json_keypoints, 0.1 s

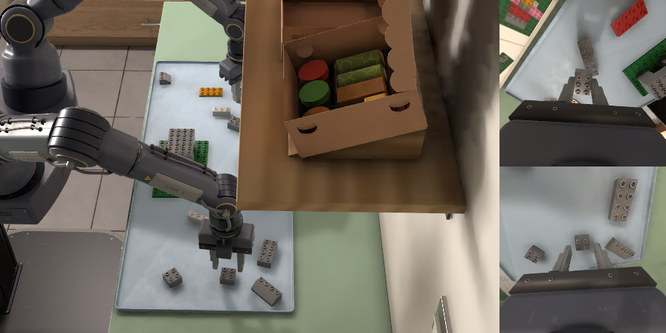R 566 -330 57, 0 0 -100, 99 -12 0, 43. L 584 172 105, 1 0 -100, -75 -66 -1, 31. Base. Camera 646 -1363 1449, -2 69 -72, 100 2 -1
{"right": {"points": [565.7, -330.8, 177.4, 534.7, -326.4, 57.3, 597.7, -334.1, 57.5]}, "left": {"points": [582.8, 171.9, 225.1, 564.5, 155.9, 104.9, 602.6, 189.1, 105.3]}, "base": [0.0, 0.0, 0.000]}

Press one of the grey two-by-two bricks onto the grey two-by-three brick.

{"right": {"points": [565.5, -330.8, 177.5, 534.6, -326.4, 57.4, 597.6, -334.0, 57.7]}, "left": {"points": [555.4, 125.7, 236.4, 546.3, 119.9, 116.4, 563.3, 131.1, 116.3]}, "base": [0.2, 0.0, 0.000]}
